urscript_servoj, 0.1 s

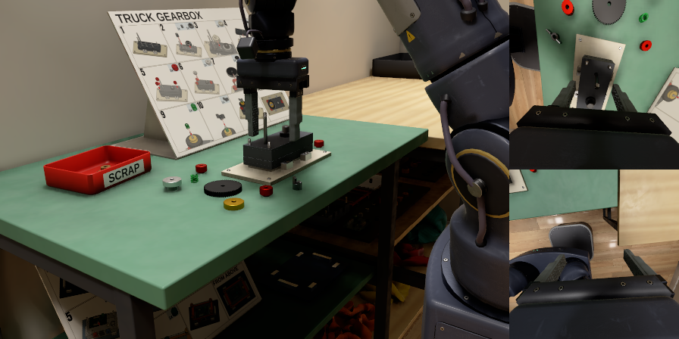R joints -16 -18 -4 108 -21 94 12, 266 -276 217, 0 0 -100, 0 -100 0, 110. L joints -22 36 6 88 -23 67 -44, 470 42 65, 0 0 -100, 99 13 0, 68. Torso joints 396. Camera -22 703 263, 60 -74 -31, -78 -62 -3
servoj([-0.2801, -0.3120, -0.0679, 1.8856, -0.3631, 1.6417, 0.2038]) # right
rq_move(0) # right
servoj([-0.3900, 0.6325, 0.1097, 1.5392, -0.4055, 1.1734, -0.7631]) # left
rq_move(97) # left
set_torso([0.396])

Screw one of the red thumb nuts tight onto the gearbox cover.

servoj([-0.4987, 0.6420, 0.0141, 1.4811, -0.3323, 1.2139, -0.3055]) # left
